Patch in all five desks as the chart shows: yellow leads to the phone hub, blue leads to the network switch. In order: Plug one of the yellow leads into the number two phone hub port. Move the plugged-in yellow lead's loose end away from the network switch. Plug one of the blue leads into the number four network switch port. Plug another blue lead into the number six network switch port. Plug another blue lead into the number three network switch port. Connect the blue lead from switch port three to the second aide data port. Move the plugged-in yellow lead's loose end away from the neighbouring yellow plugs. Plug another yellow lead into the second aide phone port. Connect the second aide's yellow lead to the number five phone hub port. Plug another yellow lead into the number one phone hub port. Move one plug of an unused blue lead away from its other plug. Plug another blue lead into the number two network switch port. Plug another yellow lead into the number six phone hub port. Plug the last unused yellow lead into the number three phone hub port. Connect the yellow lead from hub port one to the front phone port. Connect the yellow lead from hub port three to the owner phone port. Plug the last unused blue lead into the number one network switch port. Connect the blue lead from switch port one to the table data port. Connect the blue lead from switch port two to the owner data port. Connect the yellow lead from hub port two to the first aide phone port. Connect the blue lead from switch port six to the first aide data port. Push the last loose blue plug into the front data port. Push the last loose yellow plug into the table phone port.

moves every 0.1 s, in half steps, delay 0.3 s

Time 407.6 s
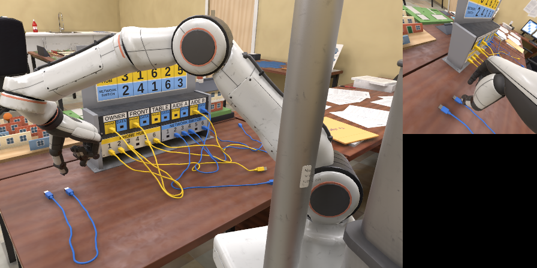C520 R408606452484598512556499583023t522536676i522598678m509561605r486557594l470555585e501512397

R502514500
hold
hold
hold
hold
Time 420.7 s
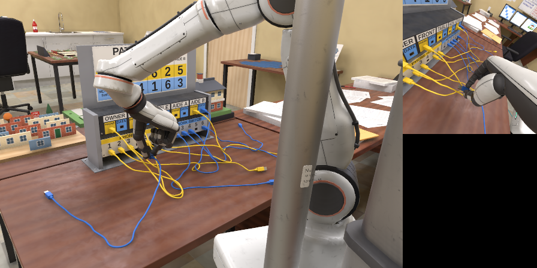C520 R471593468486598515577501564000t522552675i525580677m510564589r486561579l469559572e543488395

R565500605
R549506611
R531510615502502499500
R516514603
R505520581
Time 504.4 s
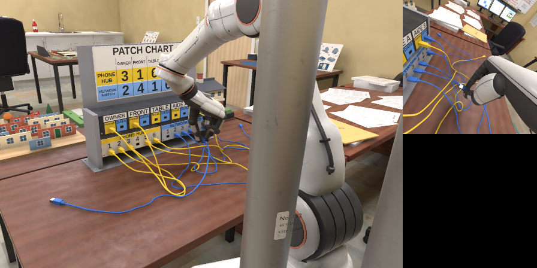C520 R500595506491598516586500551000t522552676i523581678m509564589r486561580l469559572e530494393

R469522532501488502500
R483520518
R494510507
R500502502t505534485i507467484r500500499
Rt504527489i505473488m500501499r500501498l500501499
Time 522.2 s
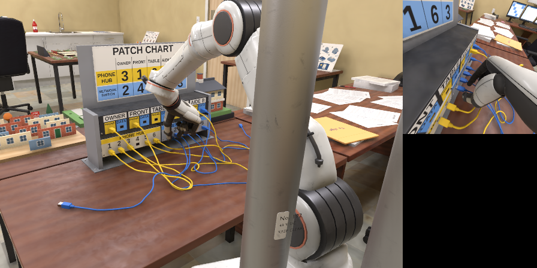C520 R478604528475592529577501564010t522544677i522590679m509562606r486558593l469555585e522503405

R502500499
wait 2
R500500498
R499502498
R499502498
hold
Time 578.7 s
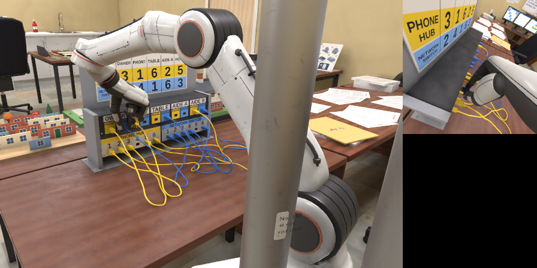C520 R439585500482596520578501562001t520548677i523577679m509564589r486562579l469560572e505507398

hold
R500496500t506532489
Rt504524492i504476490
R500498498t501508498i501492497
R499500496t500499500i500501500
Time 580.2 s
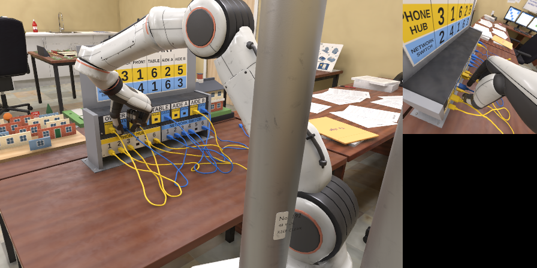C520 R441587496480595524576500564013t521542676i522591677m509562597r486559586l469557578e510502393

Rt500503500m500500504r500499503
Rt500505500i500495500r500498503
Rt500505500
Rt500505500i500495500
Rt500505500i500494500
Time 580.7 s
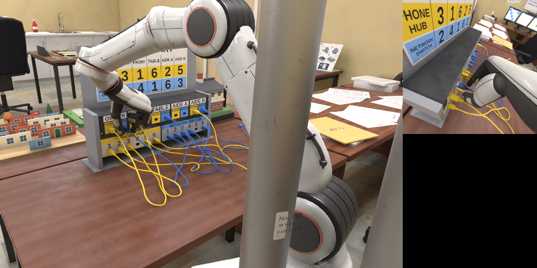C520 R441587496480595523577500564006t521547677i522587678m509561605r486557593l470555584e509502393

Rt500504500i501495500
Rt500505500i501494500
Rt500505500i501494500
Rt500505500i500499500
Rt501512496i502487495m500500499r500500498l500500499
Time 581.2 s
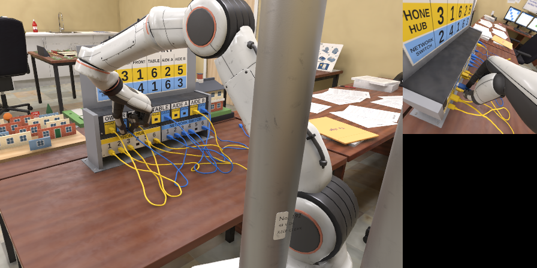C520 R441587496480595523577500564000t521553677i523580679m509561605r486557594l470555585e509502393

Rt503528489i505471488m500500496r500500496l501500496
Rt505539482i508459481m500500495r500500496
Rm500500495r500500496l501501496
R502494500t505541480i508458478m500500495r500500496l501501496
R500494502m500500496r500500496
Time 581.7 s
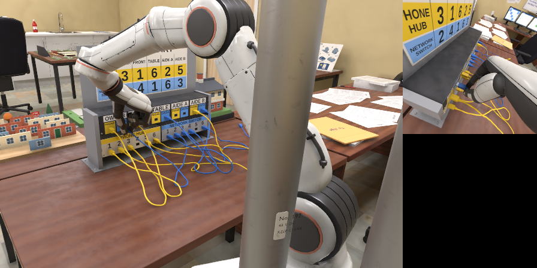C520 R442588496480595523577500564000t521557677i523578679m509562601r486557590l470555581e509502393

R497494503m500500496r500501496l501501497
R495494503m500500496r500501496l500501497
R493494504
R492494508m500500496r499501496l500501497
R489494510
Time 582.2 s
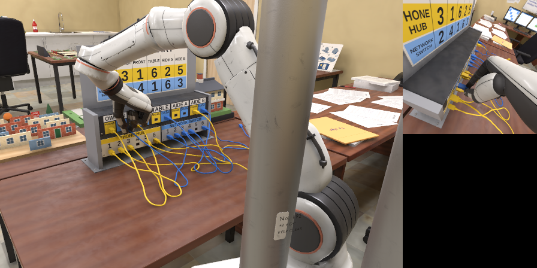C520 R441587497480595523577500564000t521557676i523578679m509562595r486558585l470557576e509502394

R487494509i509457478m500501497r499501497l500501498
R485494509m500502497r500502498l500501498
R483494512
R480494514
R480492514r499502499
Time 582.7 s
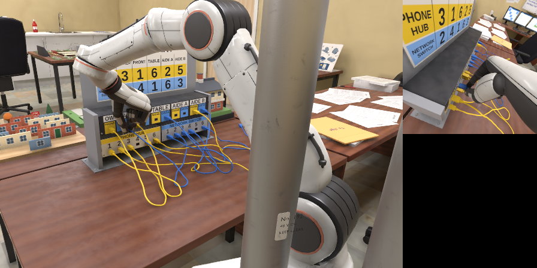C520 R441587497481595523577501563000t519559675i523579679m509563590r486559580l469559573e508504395

R484492513
hold
hold
R497492505t507533485i508461481m500500501r500500501l500500501
R504492499t505511494i504482491m500500503r500500504l501499502
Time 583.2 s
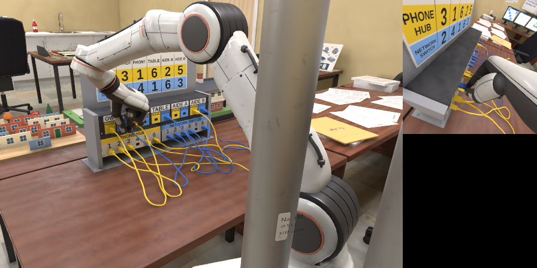C520 R440587497481596523578501563000t519559675i523580679m509564589r485561579l469559572e507505395

R506492500t502485501i500508498m500499508r500497511l501497507
R502488500t501476501i498518499m500498509r500496512l501497511
R496474501t501475502i498520500m500499507r500497509l501498509
R497464495500500500500t500486501i498515501
R514456479500506500500i499504500m500500503r500500502l501500502
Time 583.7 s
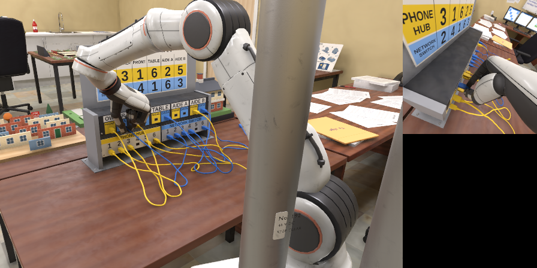C520 R439586498480595523577500564012t521543676i522590678m509562598r486557591l469556581e508503394

R535452459500514500500t502497501i500499500m500500503
R568462449498528500500t501500500m500500503
R593474449497538497500t500502500i500498500m499500503
R601484459497544497500m499500503
R596490468497548497500
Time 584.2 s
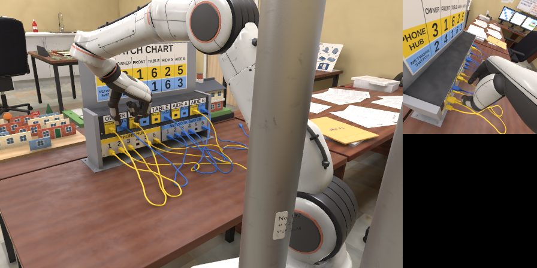C520 R447576490483595525584501555025t522534677i521598678m509562602r486557594l470556584e513498389

R592496478497548497500m500500502
R587500482495548497500
R585504488495548497500
R582508494495548497500
R583512496494548499500
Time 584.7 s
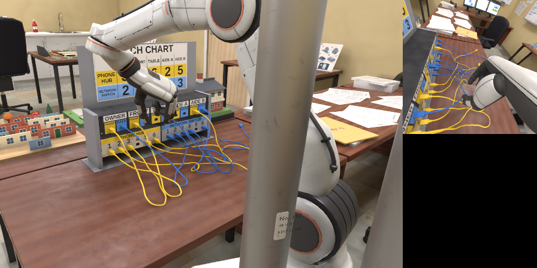C520 R475574482496596528599501511023t521536677i521598678m509562605r486557594l470556584e520495387

R582516502496548499500
R579518505496548499500
R579520507496548499500
R578522511496546499500
R579522513496546499500
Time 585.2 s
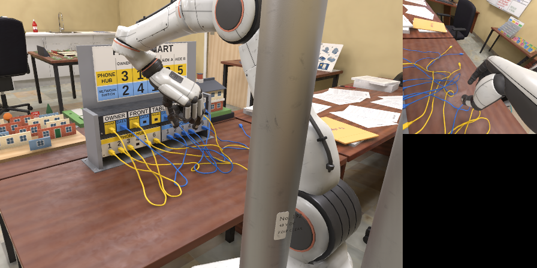C520 R497578482507597524594501467023t521536677i521598678m509562605r486557594l470556584e522496393

R581524514496546499500
R585524513498548501500
R587526515498546501500
R591530516498546501500
R593540517498544501500
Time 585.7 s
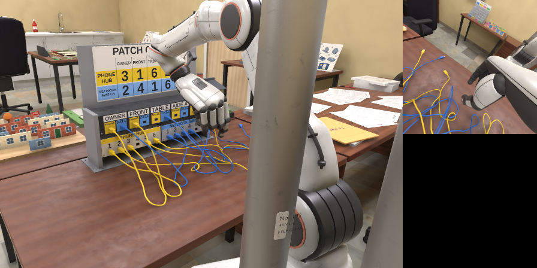C520 R516584485515597517574501433023t521536677i521598678m509562605r486557594l470556584e526501404

R597550518498544501500
R592566519500536502500
R578578517500526500500
R559574513500512500500
R541560510502502500500
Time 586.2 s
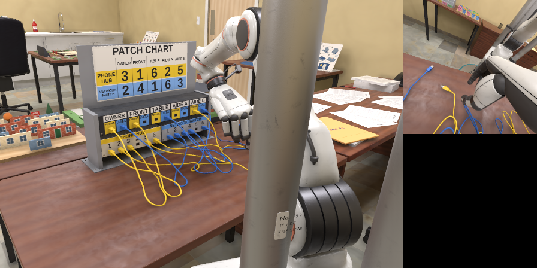C520 R544599490518598507538499408023t521536677i521598678m509562605r486557594l470556584e536508417

R527540507
R517526504
R510510502
R502502499
hold
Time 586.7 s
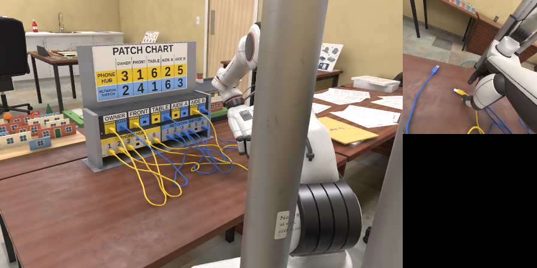C520 R553612493519598506535499406023t521536677i521598678m509562605r486557594l470556584e540513424

hold
hold
hold
R503500495507500504500t500505500i500495500
R507500489517498506500t500511500i500489500
R510498486522496510500t500512500i501488500
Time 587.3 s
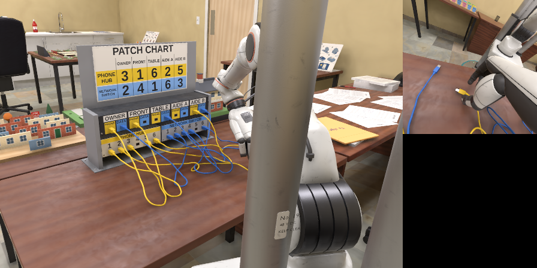C520 R553612493519598507535500406023t521536677i521598678m509562605r486557594l470556584e540513424

R510500484526496513500t500511500i501488500
R513502483528498513500t500501499i500497499
R513502481530498512500t500503499i500496499m500500497r500500497l500500498
R511504480528496511500t500503500i500496500m500499500r500500501l500500501
R511506480526496513500t500502501i500498501m500500501r500500501l500500501
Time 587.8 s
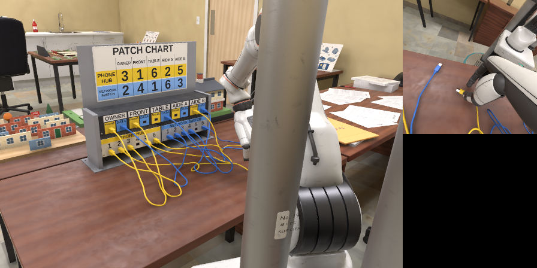C520 R555614491509595530536525410003t521549676i522584678m509562606r486557594l470556584e544501410

R510506484524496512500t500503501i500498501m500500502
R510504486518498509500t500502499i500497499m500501500r500500499l500500499
R507504489509498504500t500504499i501495499m500500496r500500496l501500497
R505506495t500501500i500499500m500500499r501500500l501500500
R502504499i500502501m500500501r500500501
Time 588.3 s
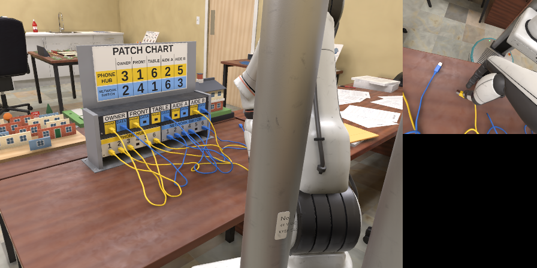C520 R557615488500587550536547419000t522552677i523580678m509562606r486557594l470556585e547492394

R500502498l500500502
Ri500501500
hold
hold
R499500504
R498500510
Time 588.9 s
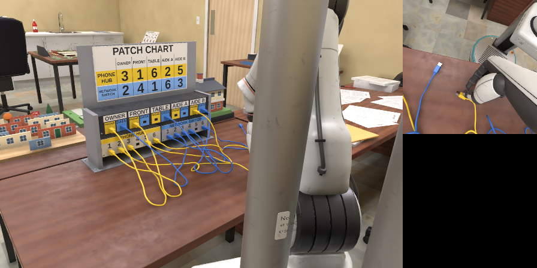C520 R558617487499586551536548420000t522553677i523580678m509562605r486557594l470556585e548491393

R498500510
R498498510
R496498509
R496500509
R496502509
R496500509
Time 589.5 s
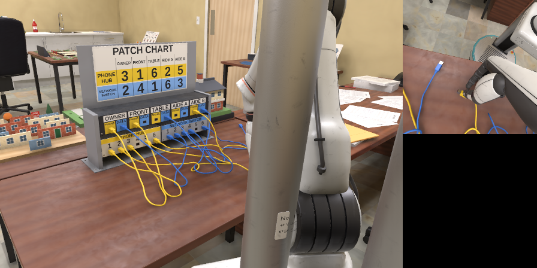C520 R557617490499586551536547420000t522553677i523580678m509562605r486557594l470556585e547493396

R496500507
R496500507
R496500507
R497500505
hold
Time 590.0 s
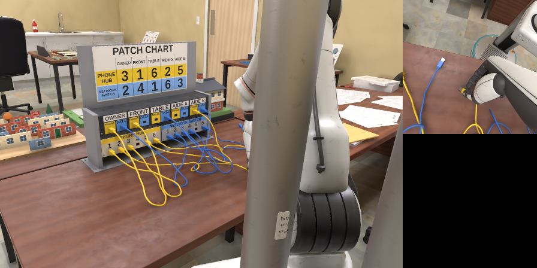C520 R556617492499586551536547420000t522553677i523580678m509562605r486557594l470556585e547494398

hold
hold
R499496504491500496500t500496500i499504500
R496494509480502491500
R493498513474504489500
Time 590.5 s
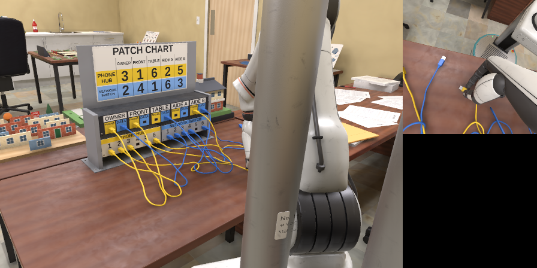C520 R555618494499586551536547420000t522553677i523580678m509562605r486557594l470556585e547494399

R495502511472504487500t500498500i500502500
R498504510472504487500
R498504508470504486500
R498504508472502487500
R496506507474502489500
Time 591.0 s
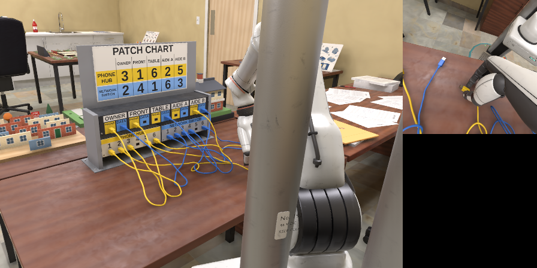C520 R554617495509595529537524410003t521549677i523583678m509562606r486557594l470556585e543503414

R497506503480502491500
R500506502487500493500
R500502500495500497500
hold
Rt500501500
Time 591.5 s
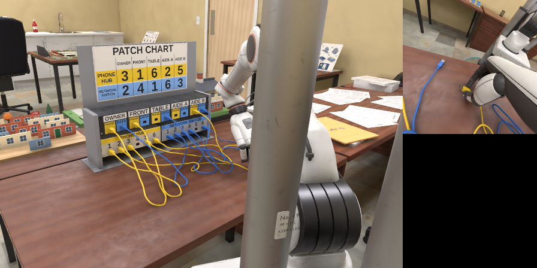C520 R554619496518598508537501407004t521548677i523584678m509562606r486557594l470556585e540516426

hold
Ri500498500
R503502497i500495500
Ri500498500
R501504496t501507498i501496498m500500499r500500499l500500499
R501506496t501513497i501492497m500499495r500500496l501500496
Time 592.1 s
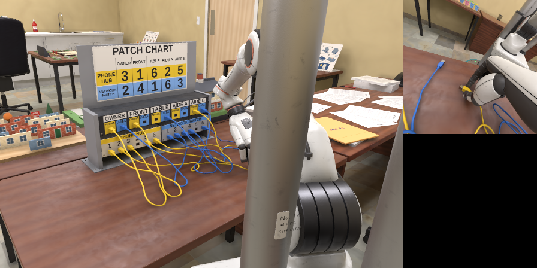C520 R554619496518598508537501407003t521548677i522583678m509562606r486557594l470556585e540516427

R501506496498500500500t502517495i502488496
Rt501515495m500500495r500500496l501501496
R503506497498504500500t501515495m500500495r500500496l501501496
R503508497498506500500r500500496
R501510496498504500500m500500496r500501496l501501497
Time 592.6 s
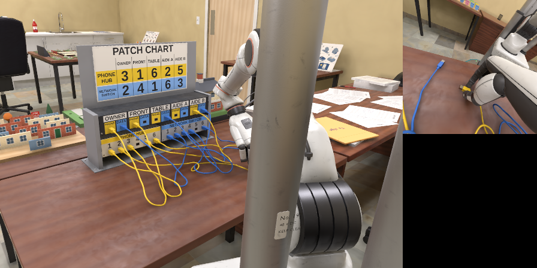C520 R554619496518598508537501407001t522550676i523581678m509562600r486557589l470556580e540516427

R501512496t502515496m500500496r500501496l500501497
hold
Ri502488496m500500496r500501496l500501497
Rm500500496l500501497
R503514495
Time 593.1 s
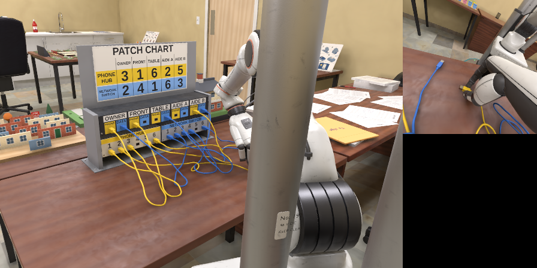C520 R554619496518598508534501406000t521550676i523581678m509562595r486558584l470558576e540517427

Rm500501497r499502498l500501498
R503512495t502518494i502484494r499502499l500501500
R503502497t503530489i504473489m500501500r499502500l500500501
R503492497t505539484i507465483
R501478496t505539483i507465483r500501499l501500500
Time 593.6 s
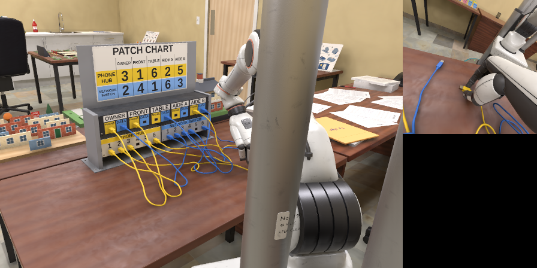C520 R554619496518598508534501406001t521550676i523581678m509563590r486560580l469559572e540516427

R500468498t505532487i506471487m500501499r500501498l500501499
R500476498t504525491i504478491m500501497r500501497l500501497
R500492498t503518494i503485494r500502497l500501498
Rr500501499
Rm500499500l501500501
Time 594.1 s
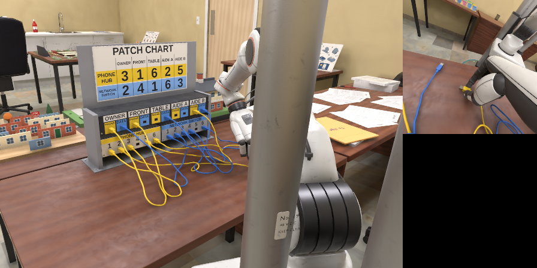C520 R554614496518598507534500406000t520551676i523580677m509564589r486561579l468560572e540515426

R500496498l501499501
R495480497m500500501
R489464495500498500500
R473454491500486500500
R460452488500472500500t504520494i503481494r499500500
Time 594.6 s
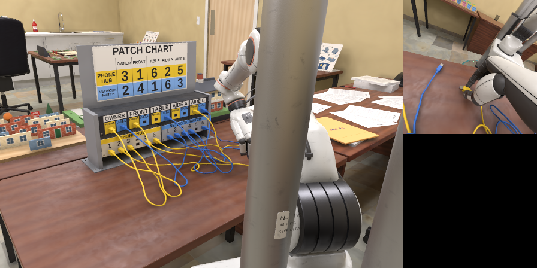C520 R553613496518598507534500406000t520551676i523581677m510564588r486562579l469560571e540515426

R450452486500460498500
R448454487500454498500t504524492i503478492
R450456494498452500500t504528489i503474489
R455460499498452500500t505532487i504471487
R458466504500452500500t505535485i506468485
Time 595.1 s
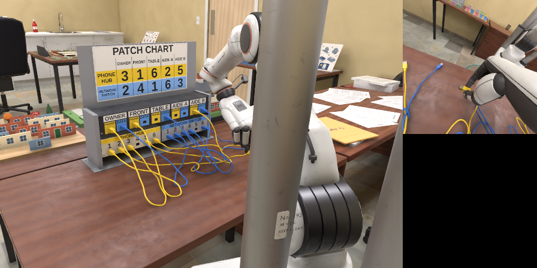C520 R542600493516598512559500420000t521551677i524581678m510564588r485561579l469560572e535506415

R459468508500452500500t506539483i507465483
R460468513500452500500t506538483
R461472515500452500500i505465483
R463472518502452500500t508538483
R464474520502450500500
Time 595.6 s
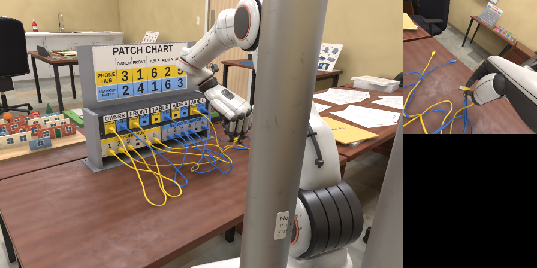C520 R529590496508598518591499459000t519552676i523580677m510564588r485561579l469560572e531499404

R464474522500450502500
R466476522500452502500
R463474526502452500500
R462472528502450500500
R462474530501450502500
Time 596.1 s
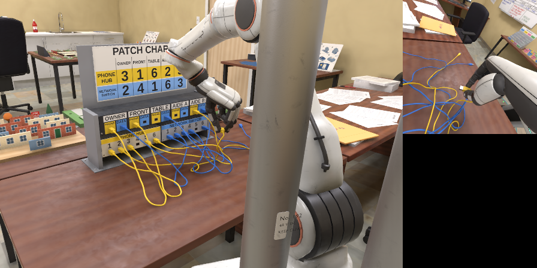C520 R519584502500598519600500501000t519552676i523580678m510564588r485561579l469560572e531495396

R459474531501452502500
R454474536501452502500
R450476543503452503500
R454490544503462503500
R461508542501474502500t509538483
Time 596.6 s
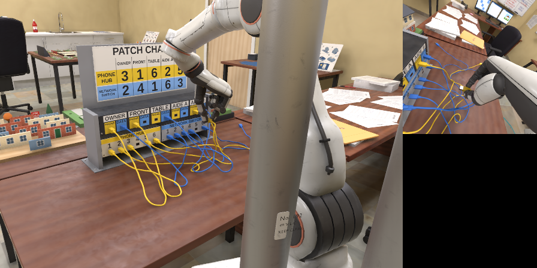C520 R505577512491598516586500550000t519552676i523580678m510564588r485561579l469560572e533493392

R473518533501486502500
R485518521
R494512509
Rt508536485i505468485
Rt508529489i504474489m500500499r500501499
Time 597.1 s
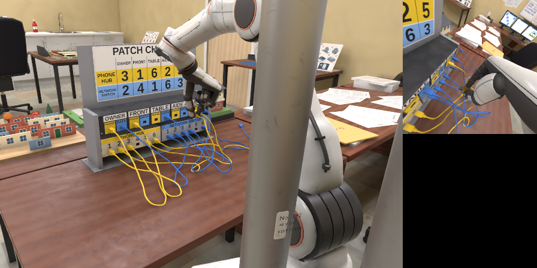C520 R497580521488598514576500564000t520552676i523580678m510564588r485561579l469560572e530496397

Rt507522493i502481493m500501498r500501498l500501499
R500500500t506517495i500486495m500500499r500501499
R489506512501504502500t505516495i502488496
R475512527503510503500t503515495i501490496m500499501r500500501l501499501
R462518538503518503500t502514496i501491497
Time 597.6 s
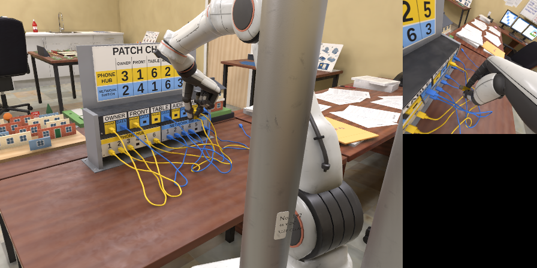C520 R497580521488598515577500564001t522551677i523581678m510565587r485562578l468561571e530496398

R457518541503520505500t502516495i502488496
R464514538503516503500t502517494i502485495m500500501
R472508530503510503500t503519493i503483494
R480502522t503521493i503481494
R488498514t503522492i504479492
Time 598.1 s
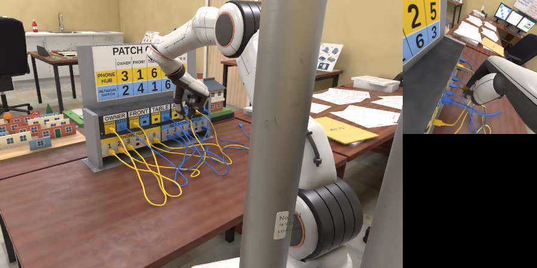C520 R486585532487597519586501552000t523551677i523582678m510564588r486562579l468560572e521506409

R496496507t503520493i503481493
Rt502513496i502488496
Rt502510497i501492497
Rt501510497
hold
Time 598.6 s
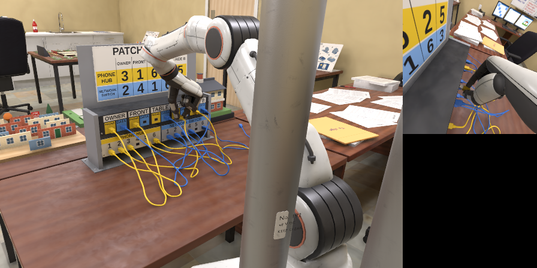C520 R484585535487597520586501551000t523551677i523581678m510564589r486562579l468560572e519510413

hold
hold
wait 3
R502496500500486500500
R502496500500472500500
R501496502500480500500t500511497i501489497
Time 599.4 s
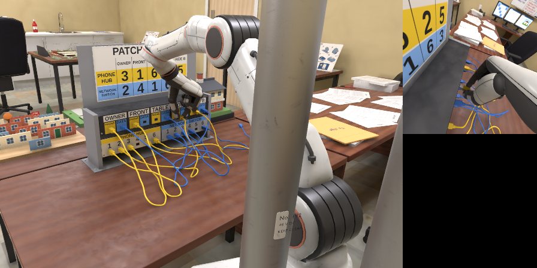C520 R484585535487597520586501551001t522551676i523582678m510564589r486562579l468560572e519510413

R497498503t501513496i502487496
R497500505t501516495i502485495
R497498503t501510497i501491497
R500496502
Rt503511497i502490497
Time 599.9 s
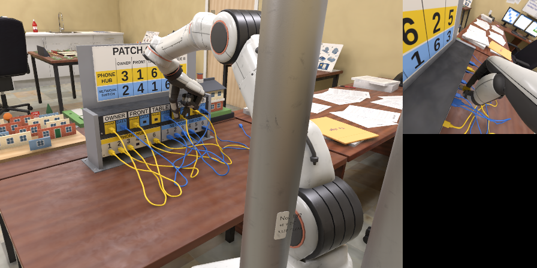C520 R483585536485597518578501562001t522551677i523582678m510564589r486562579l468560572e521508412

R500498500t503514496i502487496
Rt504516495i503485495
Rt504518494i503483494
R500498500t504520493i503481493
Rt505522492i503479492
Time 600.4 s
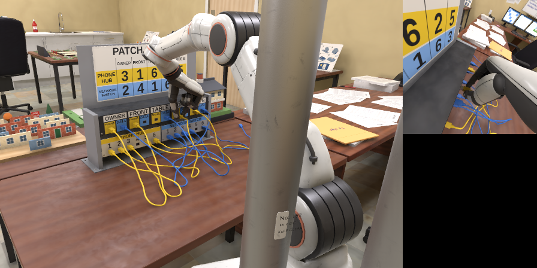C520 R483585536485597518579501562000t520552676i523582678m510564589r486562579l468560572e520508412

R498498500
R498498500502502500500
hold
hold
R497498503500502502500t506524491i504475490
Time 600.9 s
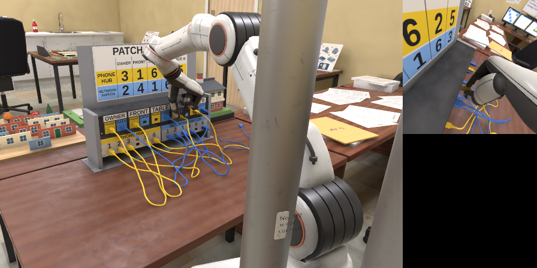C520 R483585536485597518579501561000t519552676i523582678m510564589r486562579l468560572e520508412

R495498505500504502500t507527490i505472489
R493498504500506500500t507528489i505472488
R491498504502506500500t509527489
R493498502509502506500i505471488
R497498497516500512500
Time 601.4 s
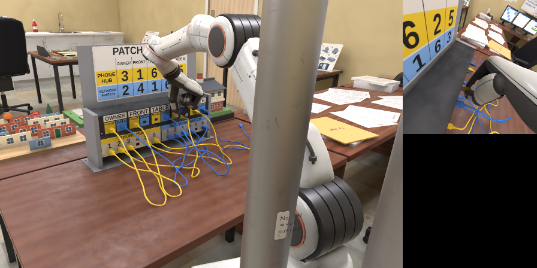C520 R482585537485597519581501558000t517554675i522582678m510564589r486562579l468560572e519510413

R497498497512500511500
Rt512526491
hold
hold
R494496499493494494500t512524491i505474489
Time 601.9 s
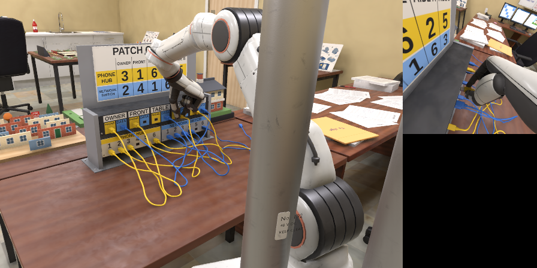C520 R483585537480595525582502557000t516554675i522582678m510564589r486562579l468560572e521506410

R497494497488488489500t512523492i504475491
R501496494492490492500
R507496489t509522492i503477491
R509496488i504478491
R511498490500500500500t504516495i503484495
